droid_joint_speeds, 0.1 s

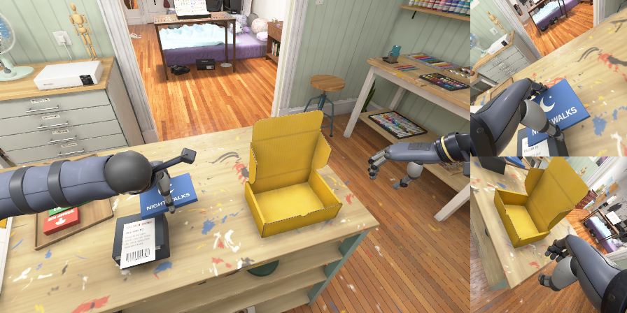R joints 77 78 -81 88 117 -57 -50, 527 -412 148, 3 4 -100, 64 76 5, 40, tips 15 19 124, 21 74 125, 4 75 125, -13 75 122, -28 77 109. L joints 79 50 -88 124 44 -85 99, 508 168 131, 4 -14 -99, -94 -34 0, 96, tips 15 8 124, 21 -104 125, 4 -104 125, -12 -104 122, -28 -99 105. Torso joints 712. Base. Head -1 42. Camera 134 -1 591, 74 -1 -67, -2 -100 0

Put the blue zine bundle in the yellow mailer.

[0.00, 0.00, 0.00, 0.00, 0.00, 0.00, 0.01, 0.58, 0.000, 0.000, 0.000, 0.000, 0.000, 0.000, 0.000, 0.000, 0.000, 0.000, 0.000, 0.000, 0.000, 0.000, 0.000, -0.08, -0.57, 0.04, 0.15, -0.08, -0.42, 0.42, 0.15, 0.000, 0.000, 0.000, 0.000, 0.000, 0.000, 0.000, 0.000, 0.000, 0.000, 0.000, 0.000, 0.000, 0.000, 0.000, -0.001, 0.000, 0.000, 0.00, 0.00, 0.00]
